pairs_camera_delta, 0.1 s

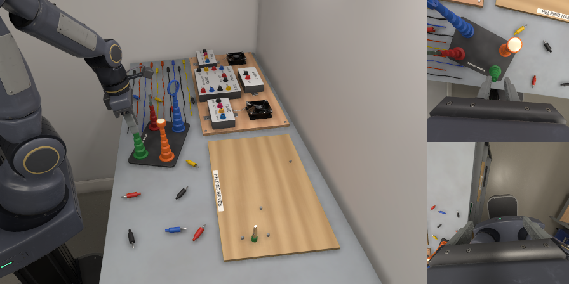R -423 121 416, 3 76 64, -90 30 -32, 110. L -226 -48 905, 17 73 66, 20 63 -75, 28. Base. Camera 671, -3 -76 -64

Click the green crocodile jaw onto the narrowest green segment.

R: position x=+0 y=+0 z=+0 rotation rx=+0.0 ry=+0.1 rz=-0.1 | L: position x=+24 y=+11 z=-39 rotation rx=+0.1 ry=+1.5 rz=+1.3 | base forward=+0 left=+0 turn_left=+0.0
